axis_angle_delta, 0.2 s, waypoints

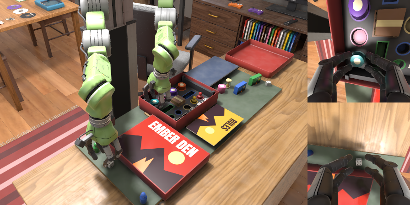R 467 -459 877, 0 -5 -100, -99 -16 0, 29, tips 18 -22 147, 18 23 147, -18 22 146, -18 -22 146. L 360 -122 852, -20 0 -98, 98 -1 -20, 32, tips 19 24 146, 18 -24 146, -18 -24 146, -18 23 146. Base. Camera 969 -731 1546, -55 54 -63, 70 71 0

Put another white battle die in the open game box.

right position: 0.0 0.0 0.0; rotation: 0.93 -0.12 0.34 0.1; gripper: 3.0; thumb: 0.0 0.0 0.0; index: 0.0 0.1 -0.1; middle: 0.0 0.0 0.0; ring: 0.0 0.0 0.0
left position: -0.1 -0.1 0.0; rotation: -0.33 -0.90 0.28 0.4; gripper: 3.5; thumb: 0.0 0.1 0.0; index: 0.0 -0.2 0.1; middle: 0.0 -0.2 0.1; ring: 0.0 0.1 0.0
base: 0.0 0.0 0.0
